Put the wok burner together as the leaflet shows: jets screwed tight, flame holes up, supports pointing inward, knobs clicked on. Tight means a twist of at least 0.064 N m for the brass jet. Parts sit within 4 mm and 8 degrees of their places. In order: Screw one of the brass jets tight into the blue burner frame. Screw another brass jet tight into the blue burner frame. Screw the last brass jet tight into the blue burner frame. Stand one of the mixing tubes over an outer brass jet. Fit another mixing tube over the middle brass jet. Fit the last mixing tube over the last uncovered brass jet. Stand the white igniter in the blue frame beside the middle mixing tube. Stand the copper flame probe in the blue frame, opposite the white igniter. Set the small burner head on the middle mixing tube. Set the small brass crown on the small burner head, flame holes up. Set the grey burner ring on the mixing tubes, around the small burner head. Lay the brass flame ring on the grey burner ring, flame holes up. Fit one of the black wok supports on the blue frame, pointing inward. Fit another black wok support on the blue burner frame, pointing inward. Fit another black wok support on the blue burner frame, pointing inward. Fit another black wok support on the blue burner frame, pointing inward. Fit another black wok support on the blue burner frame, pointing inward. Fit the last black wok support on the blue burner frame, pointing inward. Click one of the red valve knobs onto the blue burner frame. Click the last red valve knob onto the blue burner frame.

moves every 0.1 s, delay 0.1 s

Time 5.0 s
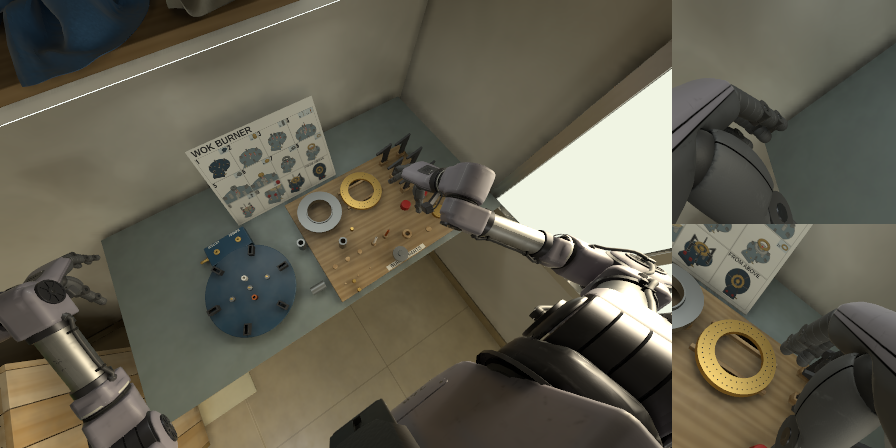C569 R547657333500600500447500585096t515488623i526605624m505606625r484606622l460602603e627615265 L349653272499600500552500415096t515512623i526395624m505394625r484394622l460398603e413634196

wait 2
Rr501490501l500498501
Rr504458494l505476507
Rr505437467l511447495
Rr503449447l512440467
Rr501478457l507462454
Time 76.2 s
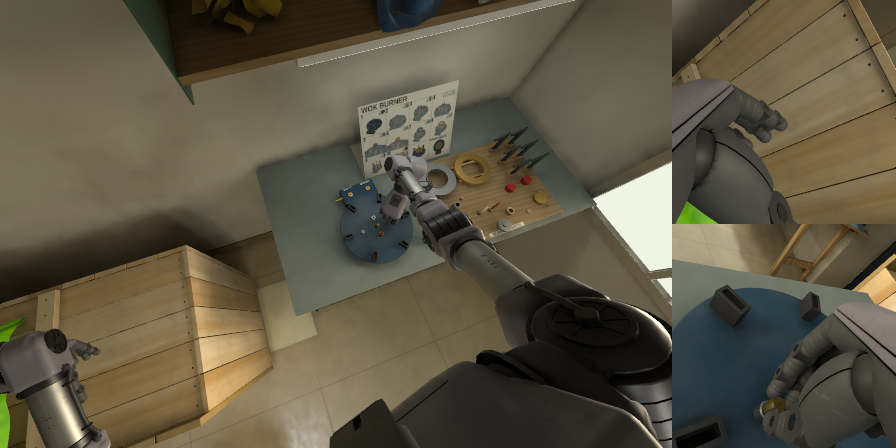C569 R554721341500600500455500410006t514534624i521557625m505553624r489540563l473538557e562633296 L354664221510581443555448435096t515512623i526395624m505394625r484394622l460398603e411633173

R501501499500530500500t503515495i499493498m500496498l500500498
R501501499500546500500r500500497l500500498
R500500498500554500500m500498499l500501498
R500500498500554501500i499492497r500501497l500501498
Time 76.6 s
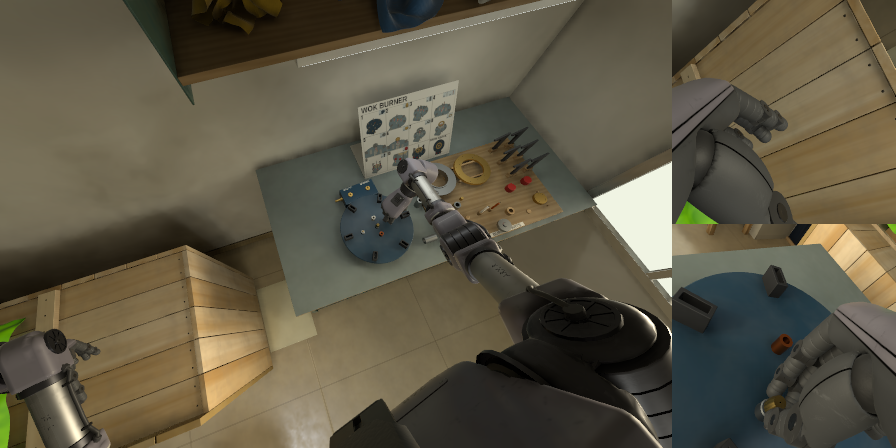C569 R554721342501600500420501440004t514536624i521558625m505551623r489540559l473538554e574638289 L354664221510582443555448435096t515512623i526395624m505394625r484394622l460398603e411633173

R499500498500555501500l500501498
R499501498500554501500
R499501498501555501500r500501499l500501498
R498500498501555501500
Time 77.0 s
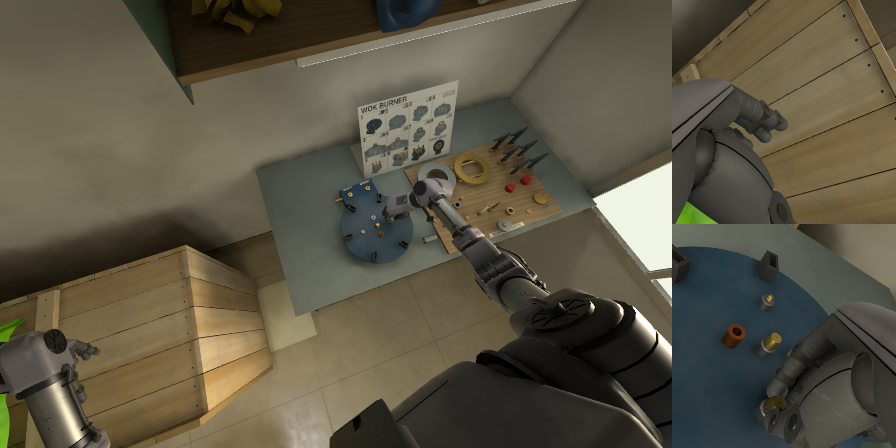C569 R554721342502600499401502514004t514536624i521558625m505551623r488541557l472539552e593642272 L354664221510582443555448435096t515512623i526395624m505394625r484394622l460398603e411633173

R498500498501552502500
R498500499502552501500i499491497r500501499
R497500499502552500500
R497500499501551500500
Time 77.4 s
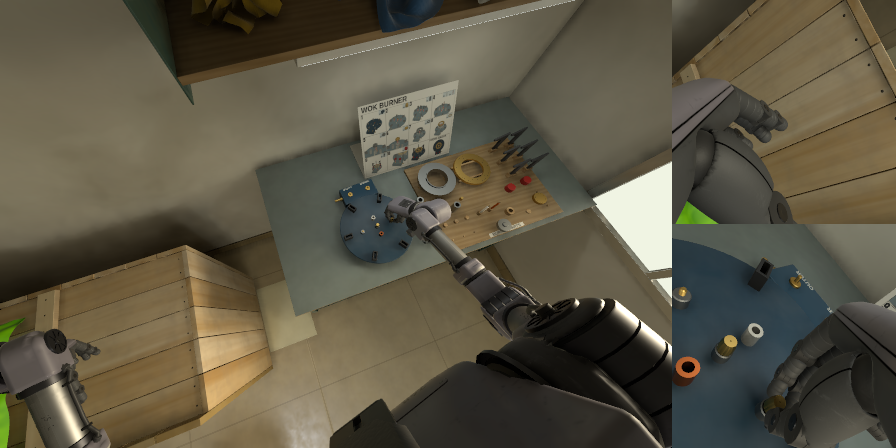C569 R554721342501600499437502578004t514536624i521558625m505552623r488542556l472540551e596646254 L354664221510581443555448435096t515512623i526395624m505394625r484394622l460398603e411633173

R497500500501552500500
R497500500501552500500
R497500501502553500500
R497500501502553499500
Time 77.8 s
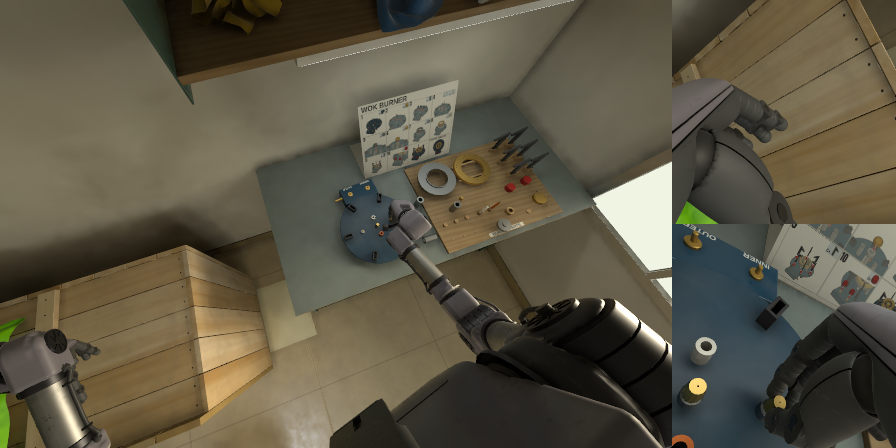C569 R554721341500600499516501599004t514536624i521558625m505552623r488543556l472540551e579653244 L354664221510581443555448435096t515512623i526395624m505394625r484394622l460398603e411633173

R497500501501555499500t505513496m500499500
R498500502500554499500
R498500502500554499500
R498500502501554499500
